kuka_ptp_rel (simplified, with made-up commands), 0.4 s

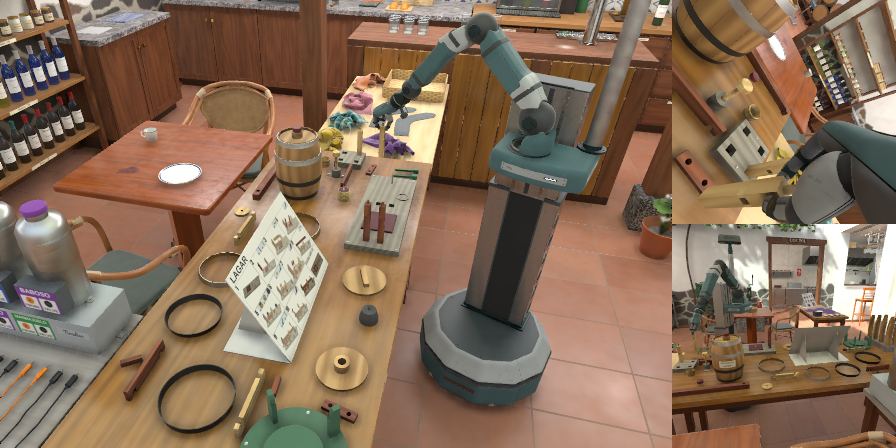R joints 98 39 103 -4 -31, -32 -611 202, -32 -10 -94, 27 -96 1, 5, tips 15 32 124, 15 62 125, 6 44 64. Torso joints 758. Base. Camera 1660 310 1049, -68 -46 -57, -57 82 0

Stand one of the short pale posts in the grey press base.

PTP_REL {A1 1.48, A2 -4.39, A3 7.24, A4 -2.86, A5 -0.28}
GRIP(0.0)
